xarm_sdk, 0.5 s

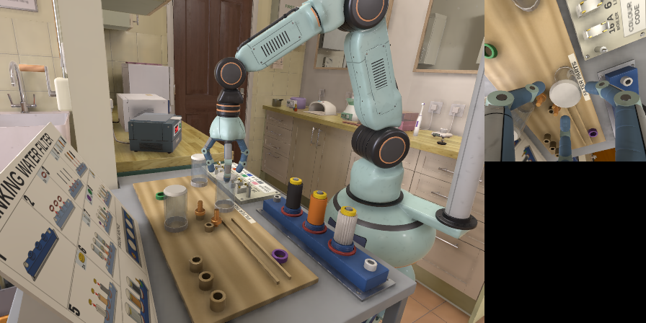R 399 -142 126, -1 0 -100, -60 80 0, 69, tips 0 -43 146, 37 21 146, -37 21 146. Base. Camera 719 475 382, -49 -82 -31, -87 50 6
arm.set_servo_cartesian([398.8, -141.9, 126.4, 179.8, -0.2, -143.1])
arm.set_gripper_position(414)
arm.move_thumb(0.0, -42.9, 146.4)
arm.move_index(36.6, 21.0, 146.3)
arm.move_middle(-37.0, 21.3, 146.3)
base.move(0.0, 0.0, 0.0)

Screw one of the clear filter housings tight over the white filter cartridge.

arm.set_servo_cartesian([398.8, -141.9, 104.5, 179.8, -0.2, -143.2])
arm.set_gripper_position(325)
arm.move_thumb(0.0, -33.9, 146.4)
arm.move_index(29.9, 17.6, 146.3)
arm.move_middle(-30.3, 17.9, 146.4)
base.move(-0.2, 0.1, 0.0)
